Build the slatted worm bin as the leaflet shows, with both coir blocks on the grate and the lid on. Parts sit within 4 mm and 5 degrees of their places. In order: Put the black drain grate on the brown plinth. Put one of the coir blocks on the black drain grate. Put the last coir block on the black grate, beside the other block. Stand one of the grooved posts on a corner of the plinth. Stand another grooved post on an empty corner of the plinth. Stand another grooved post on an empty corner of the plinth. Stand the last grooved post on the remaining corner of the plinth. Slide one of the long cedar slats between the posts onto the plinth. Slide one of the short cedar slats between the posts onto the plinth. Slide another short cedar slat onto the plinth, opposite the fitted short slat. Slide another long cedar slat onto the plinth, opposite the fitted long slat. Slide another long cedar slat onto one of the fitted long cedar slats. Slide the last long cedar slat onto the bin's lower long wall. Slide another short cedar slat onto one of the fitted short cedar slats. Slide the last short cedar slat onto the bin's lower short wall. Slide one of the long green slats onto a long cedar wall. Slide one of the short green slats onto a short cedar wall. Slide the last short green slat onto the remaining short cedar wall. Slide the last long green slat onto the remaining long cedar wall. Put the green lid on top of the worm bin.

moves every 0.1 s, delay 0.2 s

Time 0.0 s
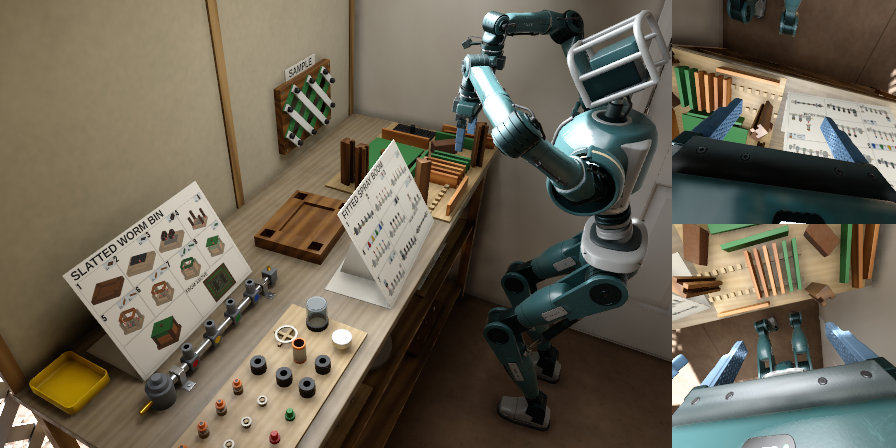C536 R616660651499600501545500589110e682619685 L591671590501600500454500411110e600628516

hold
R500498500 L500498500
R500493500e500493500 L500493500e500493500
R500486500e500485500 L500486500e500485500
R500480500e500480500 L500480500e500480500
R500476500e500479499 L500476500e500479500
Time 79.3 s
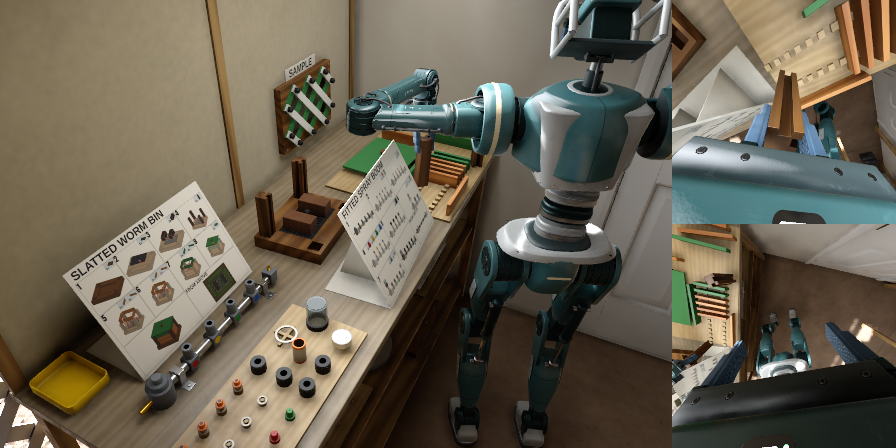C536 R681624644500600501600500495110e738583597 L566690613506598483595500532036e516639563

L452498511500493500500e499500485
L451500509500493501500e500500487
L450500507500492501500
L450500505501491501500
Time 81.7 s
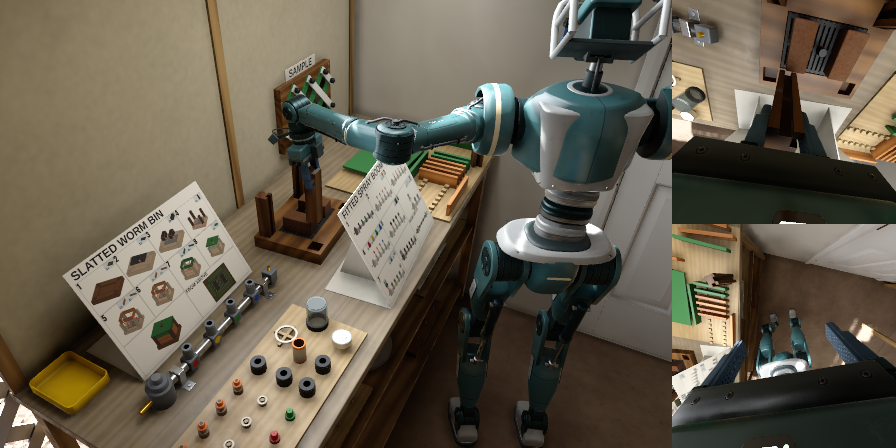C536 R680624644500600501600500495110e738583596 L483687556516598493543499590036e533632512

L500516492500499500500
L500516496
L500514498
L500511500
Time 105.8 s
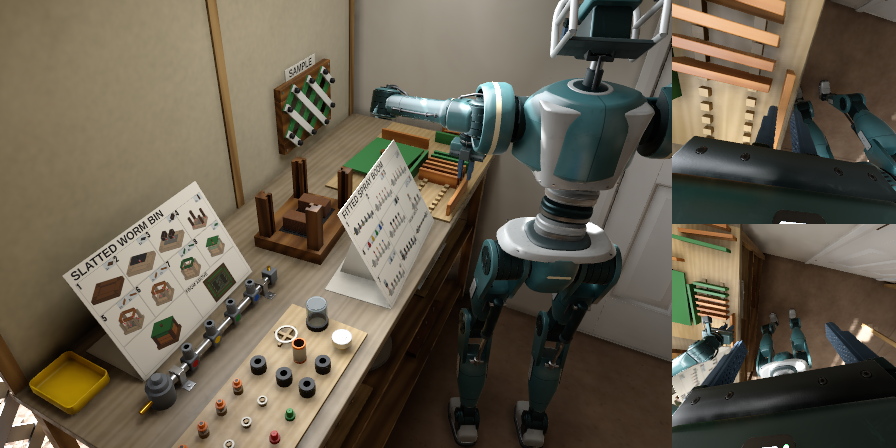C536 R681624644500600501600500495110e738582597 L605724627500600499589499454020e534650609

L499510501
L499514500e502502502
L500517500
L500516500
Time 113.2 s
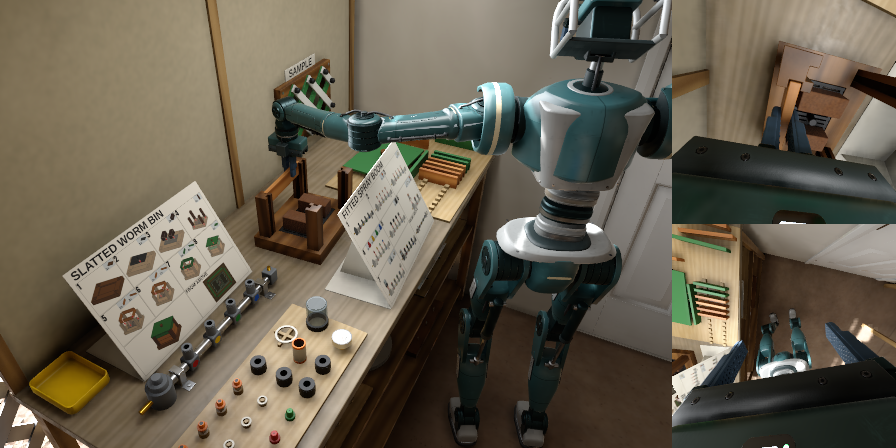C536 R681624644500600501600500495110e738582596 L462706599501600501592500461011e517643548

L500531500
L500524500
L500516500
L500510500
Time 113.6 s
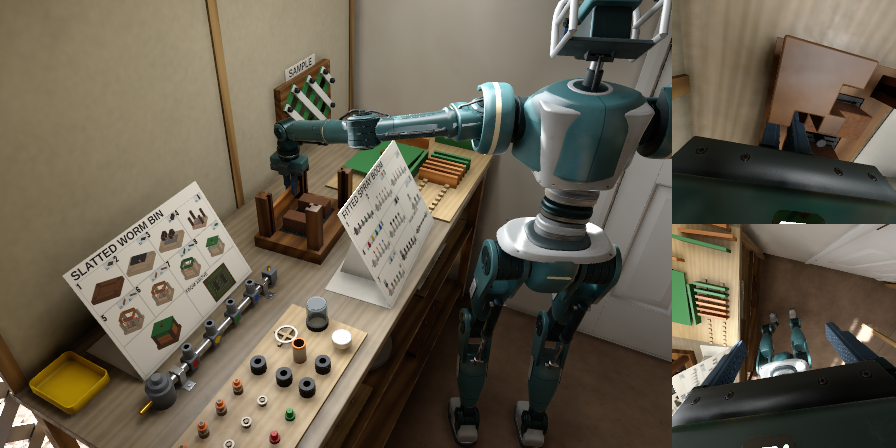C536 R681624644500600501600500495110e738582596 L462722600501600501592500461011e516644552

L500506500
L500503500
L500502500
hold
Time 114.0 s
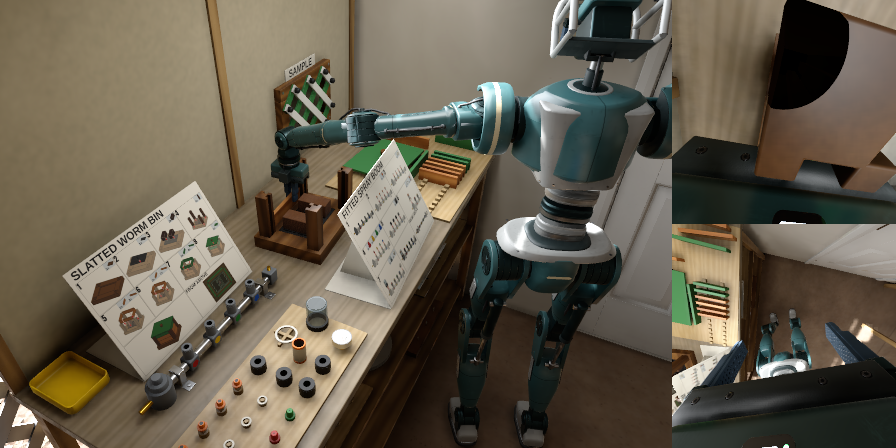C536 R681624644500600501600500495110e738582596 L462727600501600501592500461011e516644555

hold
L499501500
hold
L500501500
hold
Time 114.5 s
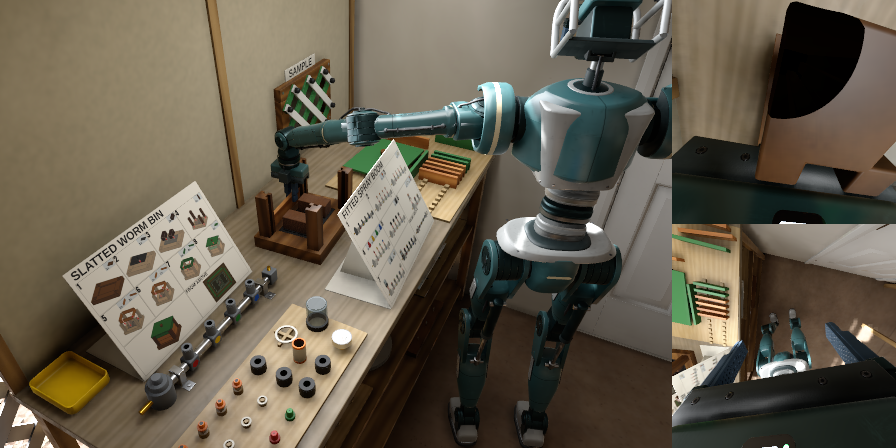C536 R681624644500600501600500495110e738582596 L462727600501600501592500461011e516644556

L500500500
hold
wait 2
L500500500500500500510
L500500500500500500509
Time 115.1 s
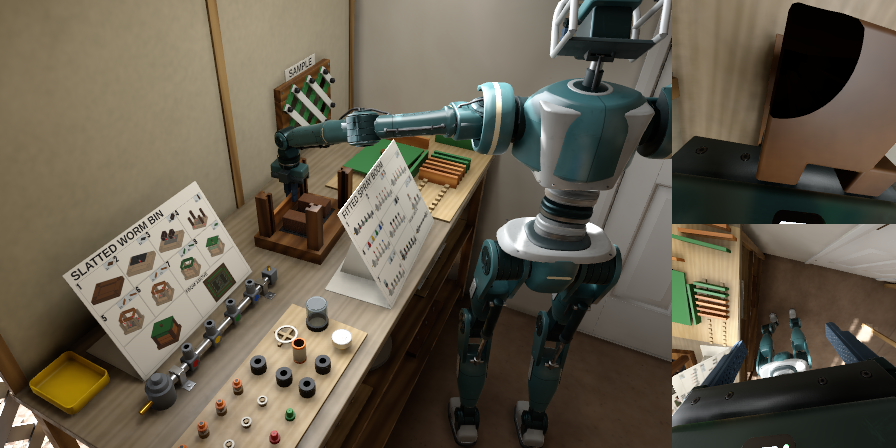C536 R681624644500600501600500495110e738582596 L462727600501600501592500461011e516644555

hold
hold
hold
L500494500
L501485500
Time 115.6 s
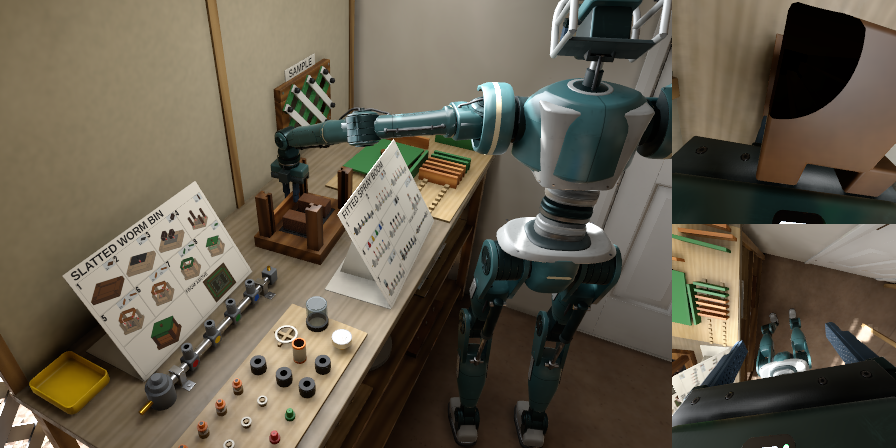C536 R681624644500600501600500495110e738582596 L462727600501600501592500461020e516644555

L503472500
L505460501500499500500
L508453503500497500500
L512450505499495500500e502498486
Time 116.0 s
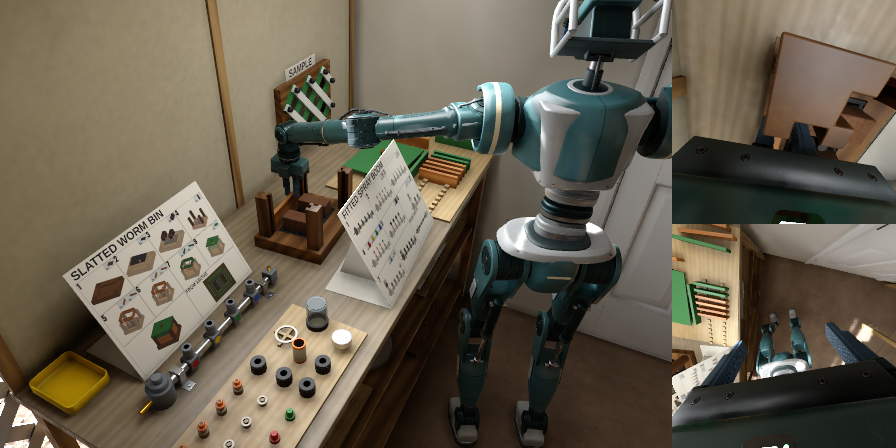C536 R681624644500600501600500495110e738582596 L463721600501600501592500461020e516643552

L517458507499494500500e502501489
L520469509500493500500
L528483513500491499500
L538496516500487499500
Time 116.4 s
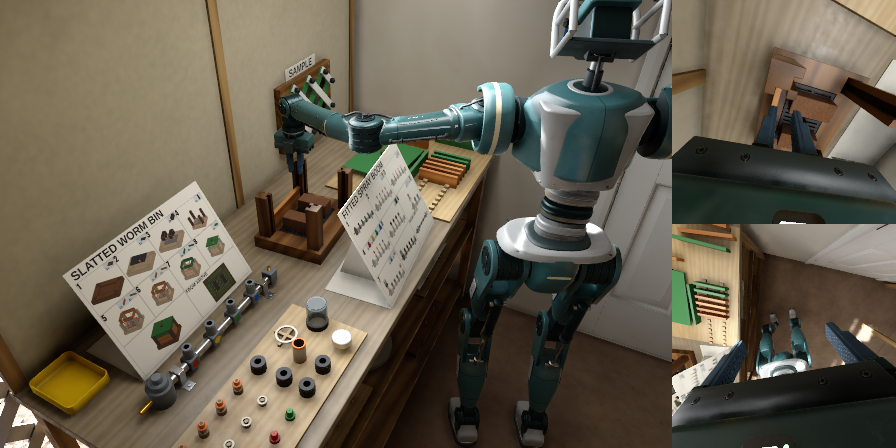C536 R681624644500600501600500495110e738582596 L468700602500600501594500467020e517642545

L545503520500484500500
L547507520500484500500
L548509520500484499500e500502501
L548510521500483499500e499503505
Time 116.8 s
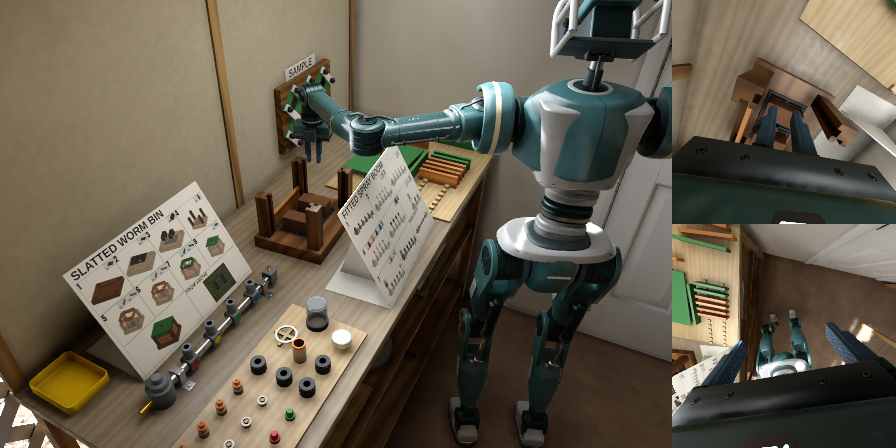C536 R681624644500600501600500495110e738582596 L483697609500600501599501485020e518642541

L548509521500483499500e498501509
L549509521500483499500e497498514
L549510521500483499500e497498518
L548509521500483499500e497499521
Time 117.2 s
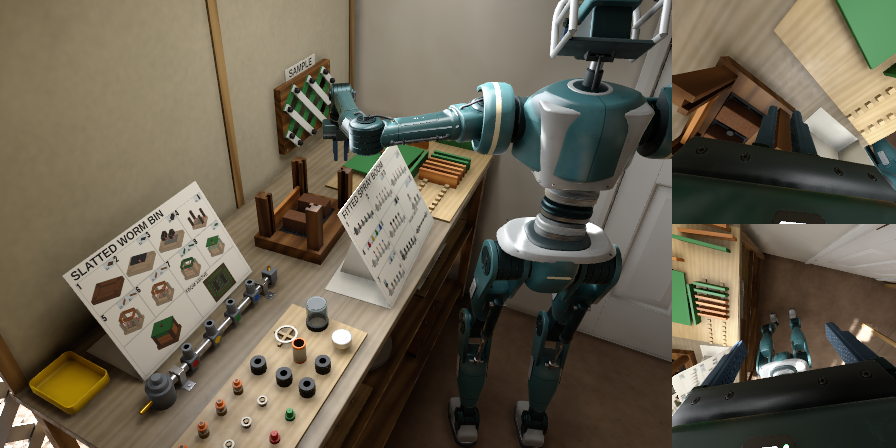C536 R681624644500600501600500495110e738582596 L504701617500600500600500510020e518642543

L547509521500483500500e497499524
L548509521500483500500
L548509520500484499500
L548509520500484499500
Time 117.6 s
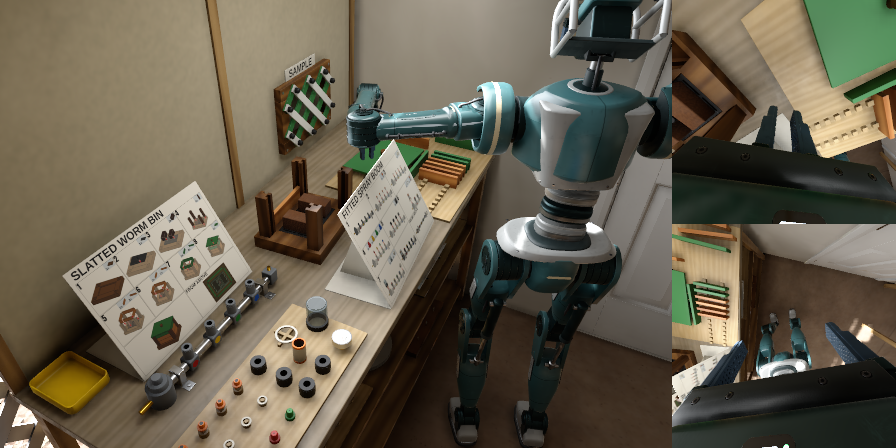C536 R681624644500600501600500495110e738582596 L525705627500600500594500535020e516641553

L549510521500483500500
L548509521500483500500
L547509520500483500500
L547509520501483499500
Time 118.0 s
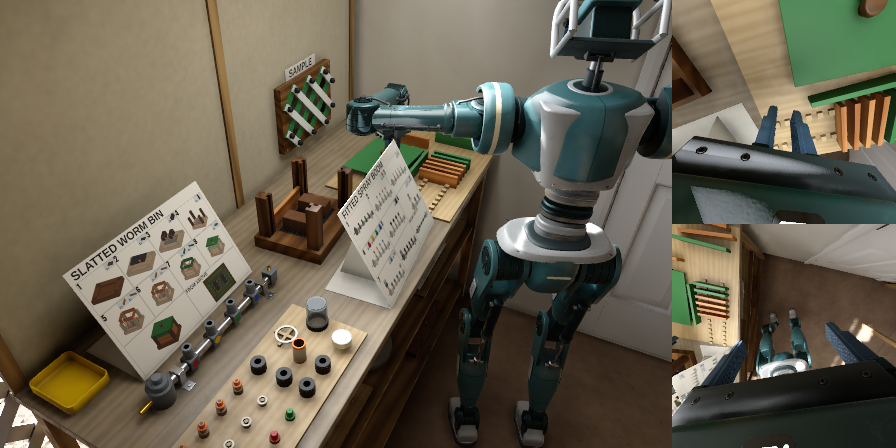C536 R681624643500600501600500495110e738582596 L547709636500600499582500557020e516640569

L548509521501483499500e515499546
L548509521500483500500
L544510519500485500500
L539512516500487500500
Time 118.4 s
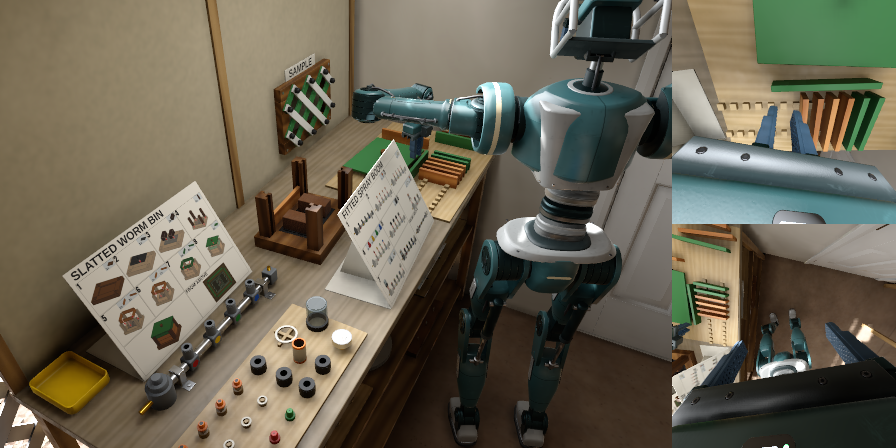C536 R681624643500600501600500495110e738582596 L567713645501600500565500576020e521641588

L527512512501490500500
L513511506501495499500
L504510502500498499500
L501510500
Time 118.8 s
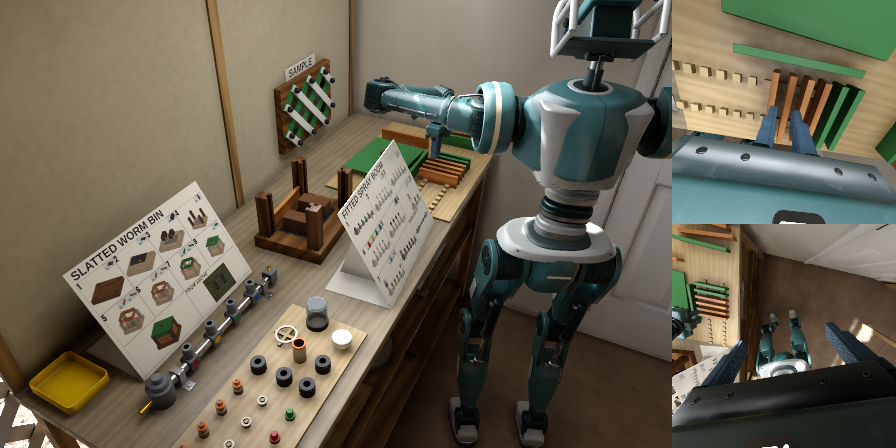C536 R681624644500600501600500495110e738582596 L584718652500600499549500587020e530643605

L500510500
L500508500
L500506500
L500504500
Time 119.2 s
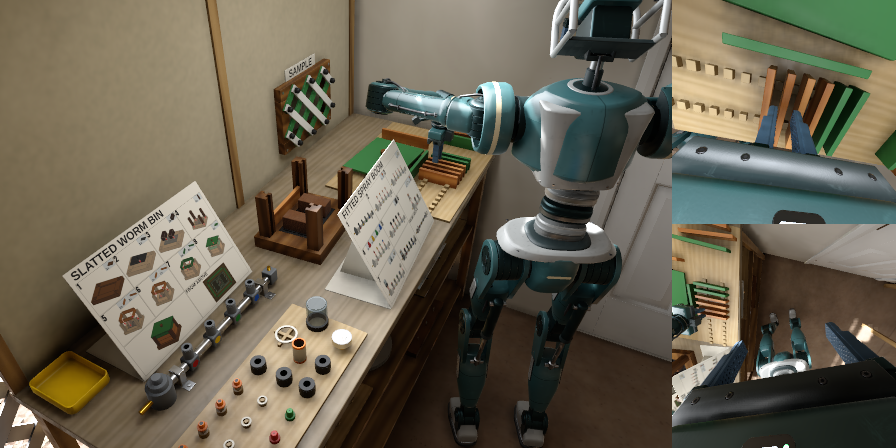C536 R681624644500600501600500495110e738582596 L585722653501600499547500588020e531644606

L500502500
hold
hold
L500504500
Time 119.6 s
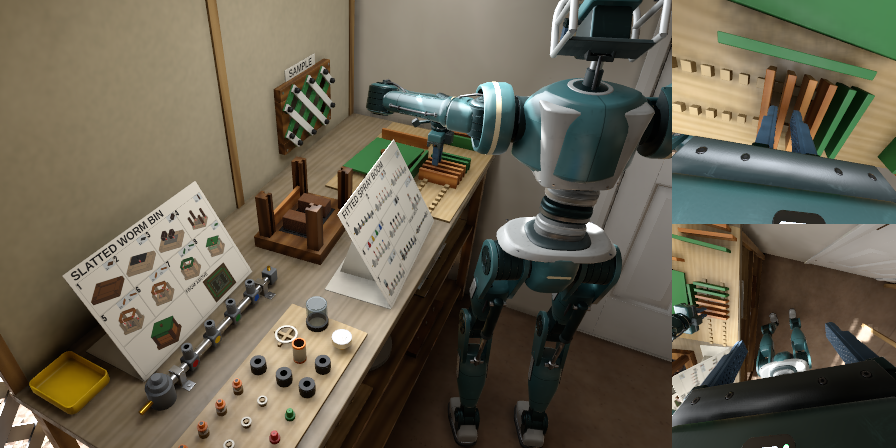C536 R681624644500600501600500495110e738582596 L585724653501600499548500588020e531645606

L500509500
L500514500e503501504
L500517500
L500516500
L500515500
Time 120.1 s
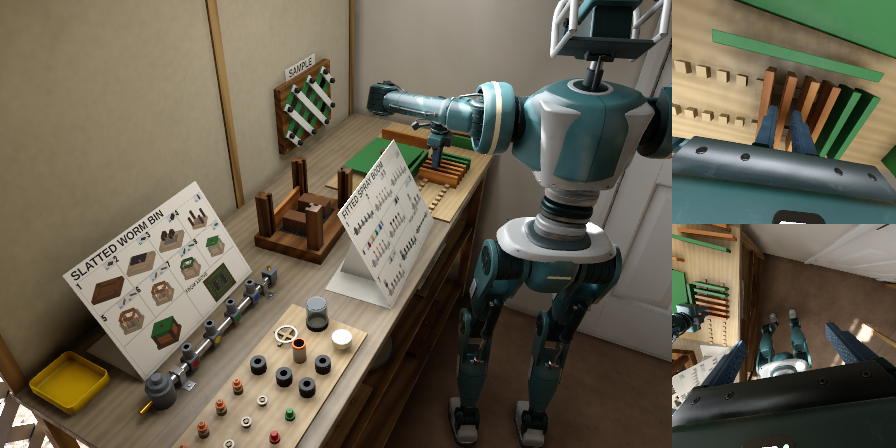C536 R681624644500600501600500494110e738582596 L585728653501600499547500588020e532646607

L500510500
L500506500
hold
hold
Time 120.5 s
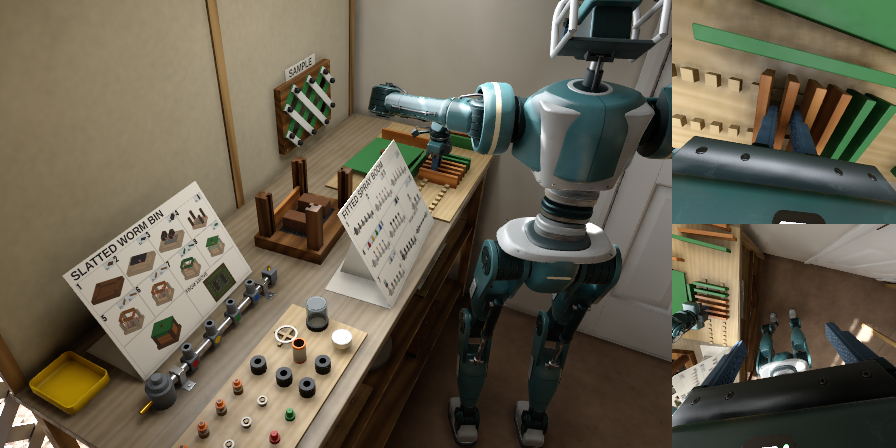C536 R681624644500600501600500495110e738582596 L585734653501600499547500588020e533648608

L500500500500500500480
hold
hold
hold
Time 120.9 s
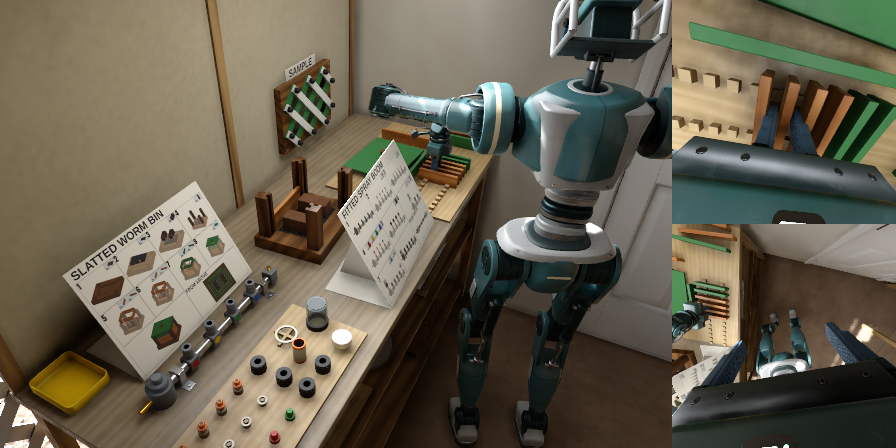C536 R681624644500600501600500495110e738582596 L585735653501600499547500588019e533648609

hold
hold
L500490500
L500479500
L497471499
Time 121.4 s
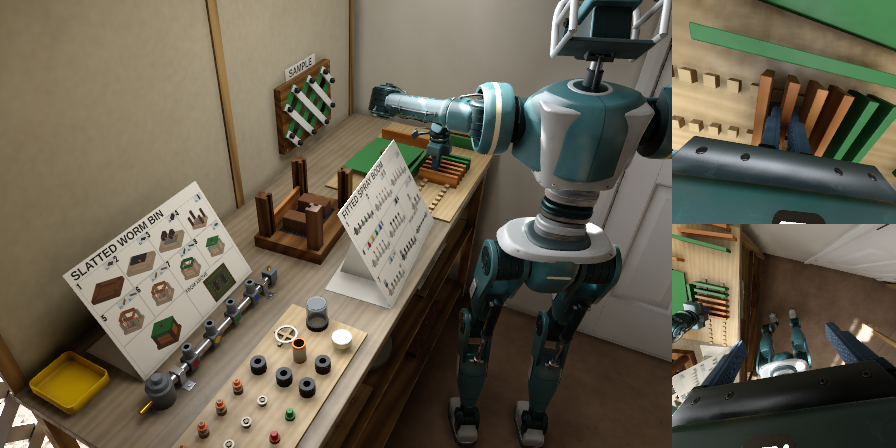C536 R681624644500600501600500495110e738582596 L585735653501600499547500588011e533648609

L493468496
L483471492
L471477488500499500500
L462482484
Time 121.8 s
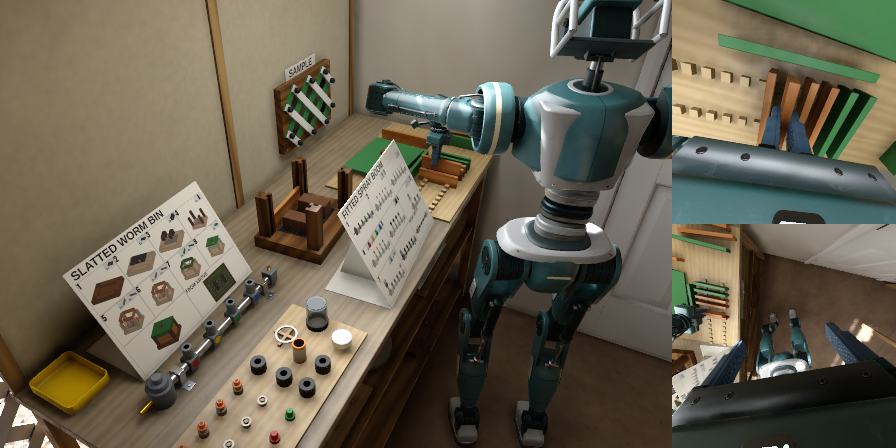C536 R681624644500600501600500495110e738582596 L584723652501600500548500588011e530644605

L457483481499499500500
L455483480499499500500
L455484480500499500500
L455483481500499501500
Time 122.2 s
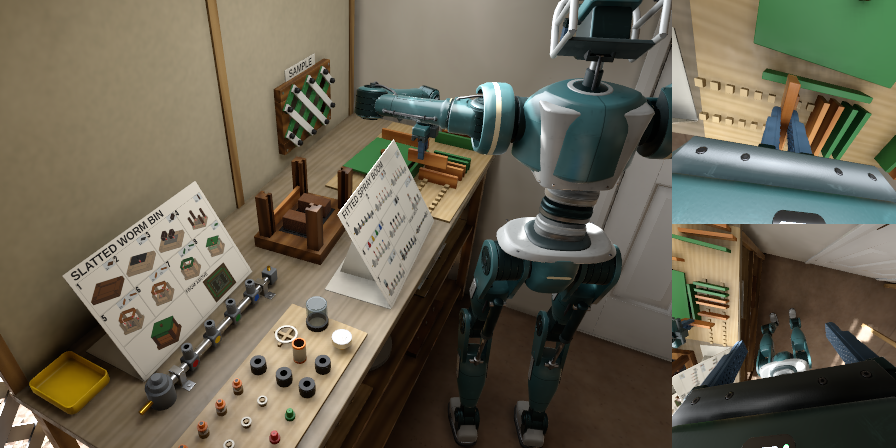C536 R681624644500600501600500495110e738582596 L568714645501600500546500589011e521641589

L455483481500498501500
L454483480
L455484480499499500500
L454483480499499500500e501503465
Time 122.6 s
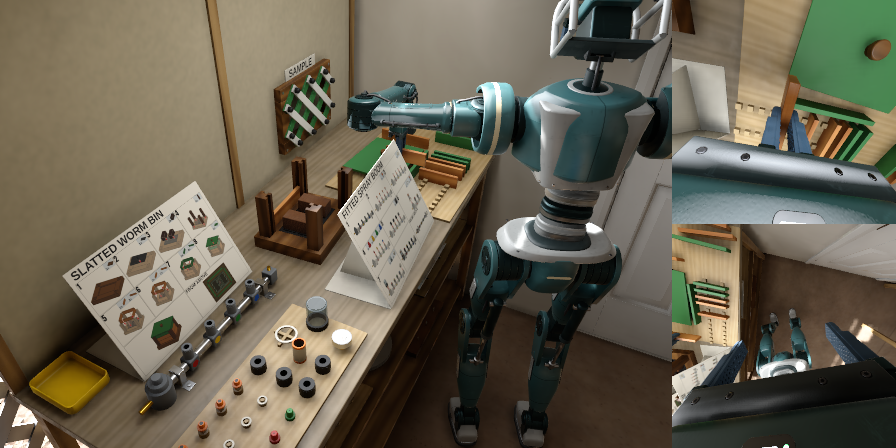C536 R681624644500600501600500495110e738582596 L548707637501600500545499589011e516640569

L455483481500499500500e502507469
L455483481500499500500e502505472
L454484480e503504476
L454484480500498501500
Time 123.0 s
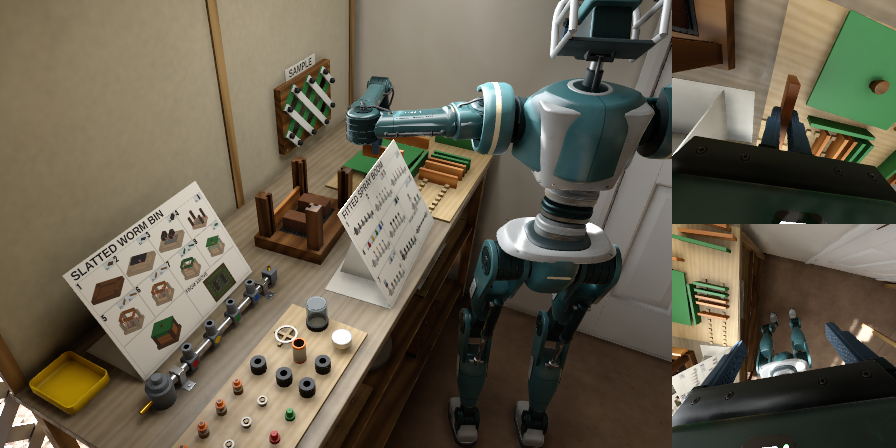C536 R681624644500600501600500495110e738582596 L529699628501600500543499590011e516642553

L455483481
L454483480
L455483480499499500500
L455483481499498500500
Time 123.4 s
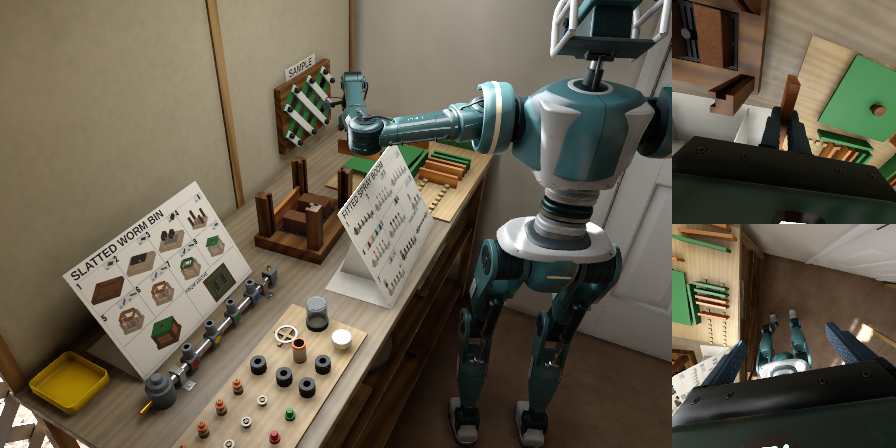C536 R681624644500600501600500495110e738582596 L508692619501600501542499591011e517643544

L457485482e500501500
L466491485500499501500e500501500
L477498490e500500500
L487503495e500501501
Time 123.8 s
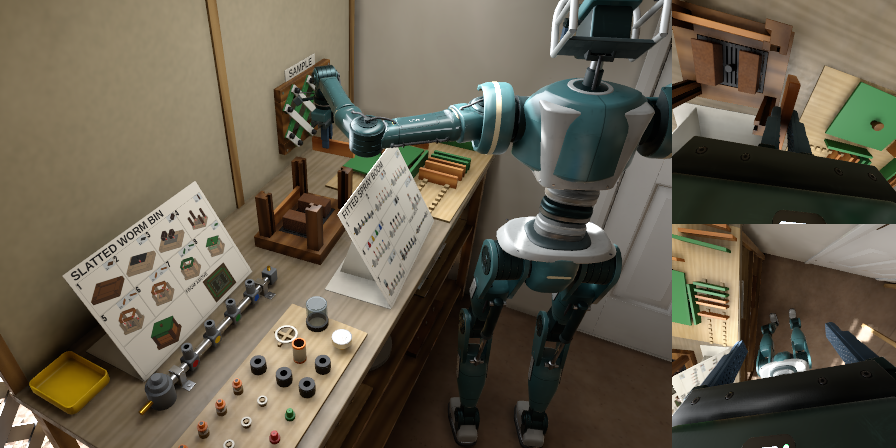C536 R681624644500600501600500494110e738582596 L489685610502600500540499592011e518643542

L494506498
L497508500
L499510500
L500509500
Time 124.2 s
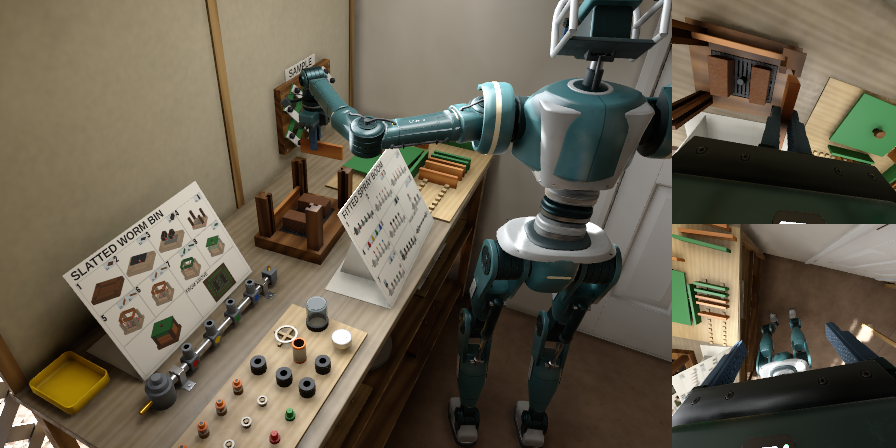C536 R681624644500600501600500495110e738582596 L482685607501600500540499592011e518643542

L500508500
L500505500
L500503500
hold
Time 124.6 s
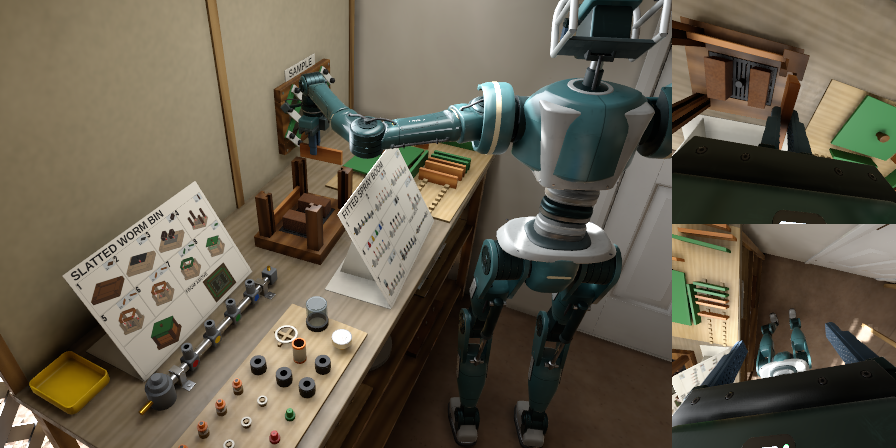C536 R681624644500600501600500495110e738582596 L482689607501600500540499592011e518643542

hold
hold
L500504500
L501509500
L500509500
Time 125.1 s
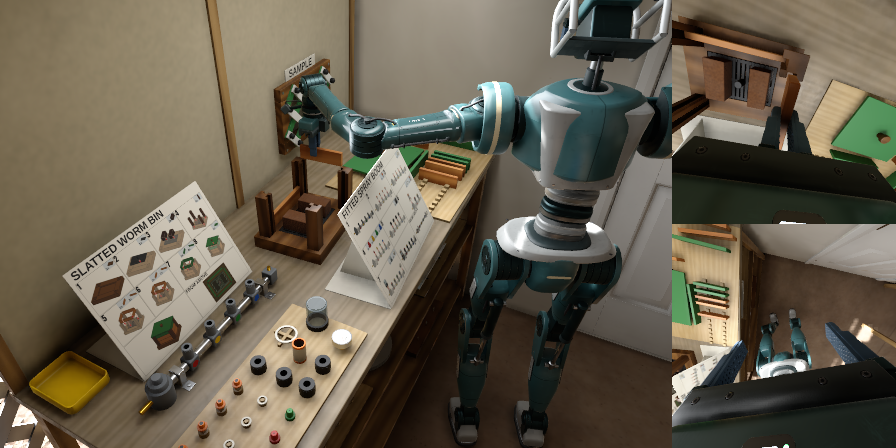C536 R681624644500600501600500495110e738582596 L482690607501600500540499592011e518643542

L500508500
L500510500
L500513499
L500518500
